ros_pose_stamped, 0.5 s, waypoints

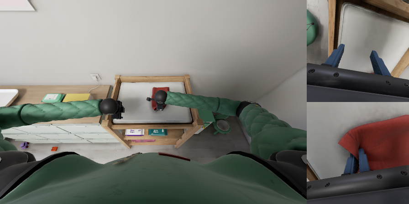R 573 -45 920, 21 2 -98, 98 5 21, 7. L 476 229 1010, 34 0 -94, 94 1 34, 65. Base. Head 0 56. Camera 132 2 1658, 55 0 -83, 0 -100 0
right_pose: {position: {x: 0.5725, y: -0.0454, z: 0.9199}, orientation: {x: 0.684, y: 0.721, z: 0.080, w: 0.072}}
right_gripper: {position: 0.0075}
left_pose: {position: {x: 0.4762, y: 0.2285, z: 1.0105}, orientation: {x: 0.693, y: 0.700, z: 0.122, w: 0.123}}
left_gripper: {position: 0.0646}
base: {forward: 0.0000, left: 0.0000, turn_left: 0.000}
head: {pan: -0.003, tilt: 0.977}

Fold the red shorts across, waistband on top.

right_pose: {position: {x: 0.5708, y: -0.0446, z: 0.9258}, orientation: {x: 0.683, y: 0.720, z: 0.092, w: 0.086}}
right_gripper: {position: 0.0065}
left_pose: {position: {x: 0.4763, y: 0.2285, z: 1.0104}, orientation: {x: 0.693, y: 0.700, z: 0.122, w: 0.124}}
base: {forward: 0.0000, left: -0.0001, turn_left: 0.000}
